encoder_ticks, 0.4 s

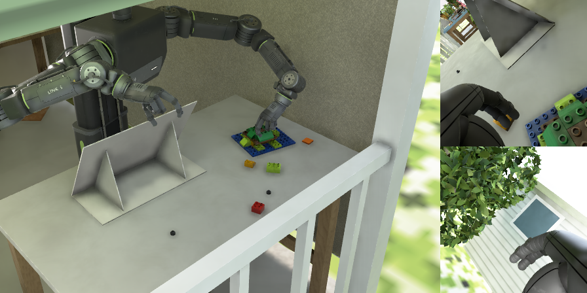R joints 127 98 -103 128 79 -48 23, 468 -341 415, 48 13 -87, 84 22 50, 69, tips 13 -1 104, 20 80 105, 5 80 105, -8 34 55, -18 33 50. L joints 77 47 -100 76 125 -71 -95, 486 225 86, -5 2 -100, 38 92 0, 56, tips 13 -5 105, 20 -75 105, 5 -74 105, -9 -34 55, -18 -33 50. Torso joints 763. Base. Camera 1177 -1262 1077, -43 72 -55, 86 51 0
3488,3167,880,3508,2942,1505,2305,69,13,-1,104,20,80,105,5,80,105,-8,34,55,-18,33,50,2929,2588,908,2914,3476,1237,965,56,13,-5,105,20,-75,105,5,-74,105,-9,-34,55,-18,-33,50,763,0,0,2048

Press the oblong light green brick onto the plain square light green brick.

3488,3167,880,3508,2943,1504,2305,69,13,-1,104,20,80,105,5,81,106,-8,34,55,-18,33,50,2947,2525,879,2927,3458,1485,1267,47,13,-10,104,20,-69,105,5,-69,105,-8,-34,55,-18,-33,50,763,0,0,2048
